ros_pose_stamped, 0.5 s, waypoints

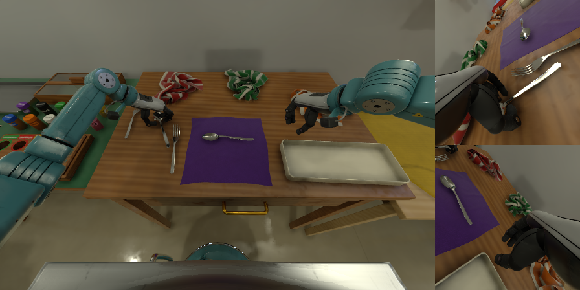R 493 -234 928, 0 0 -100, 94 34 0, 28, tips 15 25 124, 21 68 125, 4 68 125. L 591 220 829, 0 0 -100, -39 92 0, 13, tips 18 -27 107, 18 -67 108, 6 -43 74. Base. Head 0 55. Camera 165 0 1291, 57 0 -82, 0 -100 0
right_pose: {position: {x: 0.4932, y: -0.2344, z: 0.9275}, orientation: {x: -0.573, y: -0.819, z: -0.002, w: 0.001}}
right_gripper: {position: 0.0278}
right_thumb: {thumb_x: 0.0147, thumb_y: 0.0255, thumb_z: 0.1243}
right_index: {index_x: 0.0209, index_y: 0.0681, index_z: 0.1250}
right_middle: {middle_x: 0.0038, middle_y: 0.0684, middle_z: 0.1252}
left_pose: {position: {x: 0.5908, y: 0.2196, z: 0.8294}, orientation: {x: 0.198, y: -0.980, z: 0.002, w: 0.001}}
left_gripper: {position: 0.0129}
left_thumb: {thumb_x: 0.0177, thumb_y: -0.0271, thumb_z: 0.1066}
left_index: {index_x: 0.0177, index_y: -0.0666, index_z: 0.1077}
left_middle: {middle_x: 0.0062, middle_y: -0.0435, middle_z: 0.0744}
base: {forward: 0.0000, left: 0.0000, turn_left: 0.000}
head: {pan: 0.001, tilt: 0.959}

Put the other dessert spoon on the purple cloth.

right_pose: {position: {x: 0.4930, y: -0.2343, z: 0.9276}, orientation: {x: -0.573, y: -0.819, z: -0.002, w: 0.001}}
right_gripper: {position: 0.0274}
right_thumb: {thumb_x: 0.0148, thumb_y: 0.0252, thumb_z: 0.1243}
right_index: {index_x: 0.0209, index_y: 0.0673, index_z: 0.1251}
right_middle: {middle_x: 0.0037, middle_y: 0.0685, middle_z: 0.1252}
left_pose: {position: {x: 0.5908, y: 0.2196, z: 0.8244}, orientation: {x: 0.198, y: -0.980, z: 0.002, w: 0.000}}
left_gripper: {position: 0.0066}
left_thumb: {thumb_x: 0.0177, thumb_y: -0.0321, thumb_z: 0.1066}
left_index: {index_x: 0.0177, index_y: -0.0616, index_z: 0.1077}
left_middle: {middle_x: 0.0062, middle_y: -0.0436, middle_z: 0.0744}
